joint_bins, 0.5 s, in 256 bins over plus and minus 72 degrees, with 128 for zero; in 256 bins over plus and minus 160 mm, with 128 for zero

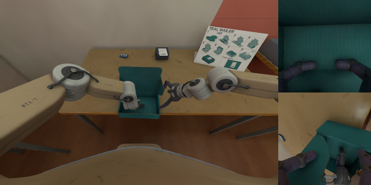R joints 71 43 -92 116 -43 -32 -39, 421 -135 138, 44 42 -79, -89 6 -46, 86, tips 0 -24 130, 0 79 144. L joints 74 -9 -121 71 -53 -28 -102, 413 31 -2, 38 -3 -93, -4 -100 1, 34, tips 0 27 126, 0 -23 125. Torso joints 555. Base. Head 0 55. Camera 88 -4 634, 57 0 -82, 0 -100 0

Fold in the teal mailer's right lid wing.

127 104 119 120 138 87 107 172 128 128 128 128 128 128 128 128 128 128 128 128 128 85 128 128 128 128 128 128 128 128 128 128 128 128
